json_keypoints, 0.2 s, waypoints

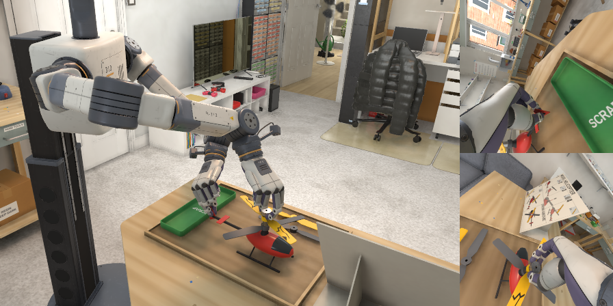R 636 -294 963, -1 0 -100, 71 -70 0, 17, tips 15 29 124, 24 60 125, 6 62 125, -10 41 57, -22 41 52. L 482 -217 894, 39 -32 -86, 47 88 -11, 0, tips 17 -41 124, 18 -53 126, 6 -45 63, -10 -43 56, -22 -42 51. Base. Camera 669 -1157 1521, -14 90 -42, 99 16 3
{"right": {"points": [636.8, -293.5, 1083.4, 622.9, -280.7, 963.5, 649.2, -306.8, 963.4], "thumb": [15.4, 29.2, 124.1], "index": [23.9, 60.0, 125.5], "middle": [5.8, 62.5, 124.9], "ring": [-9.8, 41.2, 57.5], "little": [-21.6, 41.1, 52.0]}, "left": {"points": [435.5, -178.7, 997.3, 486.9, -208.1, 892.5, 477.6, -225.6, 894.7], "thumb": [17.1, -41.2, 124.5], "index": [18.3, -52.9, 125.6], "middle": [6.4, -44.8, 63.0], "ring": [-10.3, -42.7, 56.1], "little": [-21.9, -41.9, 50.9]}, "base": [0.0, 0.0, 0.000]}

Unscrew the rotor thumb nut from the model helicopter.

{"right": {"points": [636.5, -293.3, 1083.4, 625.5, -290.3, 963.4, 646.4, -297.3, 963.3], "thumb": [15.4, 41.1, 121.3], "index": [22.7, 54.5, 123.8], "middle": [5.8, 57.8, 123.0], "ring": [-9.8, 41.7, 56.4], "little": [-21.3, 41.2, 51.9]}, "left": {"points": [435.0, -179.2, 997.2, 486.4, -208.5, 892.3, 477.1, -226.1, 894.6], "thumb": [19.6, -52.4, 120.5], "index": [18.9, -40.1, 120.7], "middle": [6.4, -44.9, 63.0], "ring": [-10.4, -43.0, 56.0], "little": [-21.1, -40.9, 51.5]}, "base": [-0.3, -0.4, 0.000]}
